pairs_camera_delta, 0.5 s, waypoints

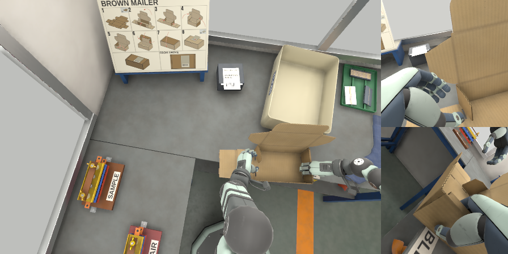R 498 196 968, -5 33 94, -99 -16 0, 4, tips 13 40 102, 17 55 105, 4 59 104, -10 59 102. L 250 134 881, 62 14 77, 13 95 -29, 37, tips 13 -15 104, 18 -64 105, 3 -64 105, -11 -65 102. Base. Camera 1827, 0 -33 -94

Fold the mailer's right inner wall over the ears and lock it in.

R: position x=+0 y=+1 z=+4 rotation rx=-0.4 ry=+1.6 rz=+2.6 grip=-4 thumb thumb_x=+4 thumb_y=+22 thumb_z=-13 index index_x=+0 index_y=-24 index_z=-11 middle middle_x=+0 middle_y=+0 middle_z=+0 ring ring_x=+0 ring_y=-5 ring_z=-1 | L: position x=+16 y=+0 z=+6 rotation rx=+2.2 ry=-7.6 rz=+8.1 grip=+40 thumb thumb_x=+0 thumb_y=+22 thumb_z=+0 index index_x=+0 index_y=-19 index_z=+1 middle middle_x=+0 middle_y=-21 middle_z=+0 ring ring_x=+0 ring_y=-21 ring_z=+0 | base forward=+0 left=+0 turn_left=+0.0
